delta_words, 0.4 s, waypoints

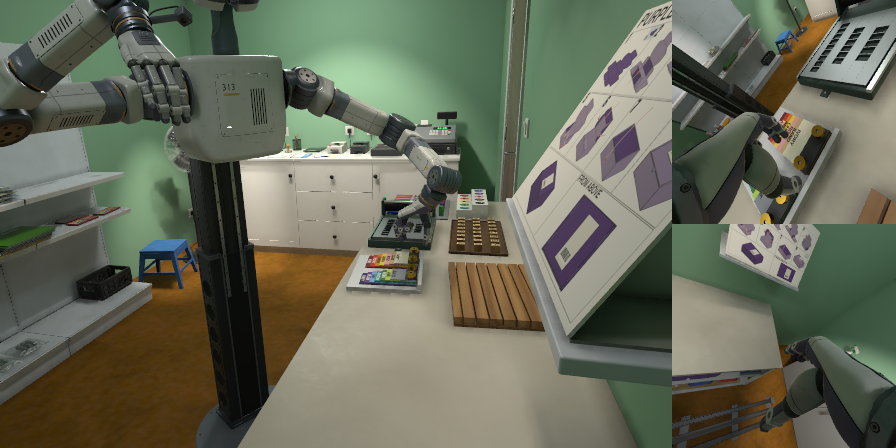R -283 35 775, 0 100 0, 64 0 -77, 96, tips 15 -12 123, 21 106 124, 4 106 125, -13 107 122, -28 104 102. L 214 452 1276, 1 100 0, 75 0 -66, 62, tips 15 -8 124, 24 -85 125, 6 -85 125, -10 -40 66, -21 -40 59. Base. Camera 559, -1 29 96, 100 5 0

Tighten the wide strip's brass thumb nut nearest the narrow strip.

R away 1 L right 22 up 52 away 54 ccw 51 open 1t500501500i500500500m500500500r500500500l500500499 B500500500
